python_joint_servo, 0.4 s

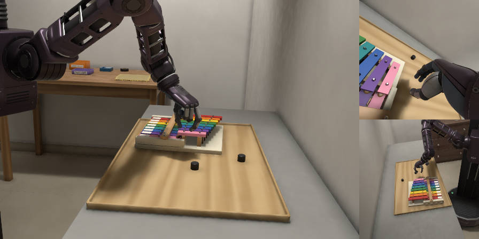R joints -6 127 -21 131 68 -66 132, 330 -435 96, 1 1 -100, 18 -98 -1, 25, tips 13 21 105, 20 58 106, 5 58 106, -8 34 55, -18 33 50. Torso joints 541. Base. Camera -532 -981 401, 80 53 -27, 56 -83 4
arm.servo_j([-0.100, 2.219, -0.367, 2.289, 1.184, -1.153, 2.295])
arm.gripper.move(0.025)
arm.move_thumb(0.013, 0.021, 0.105)
arm.move_index(0.020, 0.058, 0.106)
arm.move_middle(0.005, 0.058, 0.106)
arm.move_ring(-0.008, 0.034, 0.055)
arm.move_little(-0.018, 0.033, 0.050)
torso.move(0.541)
base.move(0.000, 0.000, 0.000)

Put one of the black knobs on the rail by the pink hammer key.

arm.servo_j([0.116, 2.219, -0.760, 2.225, 1.116, -1.056, 2.272])
arm.move_little(-0.017, 0.032, 0.050)
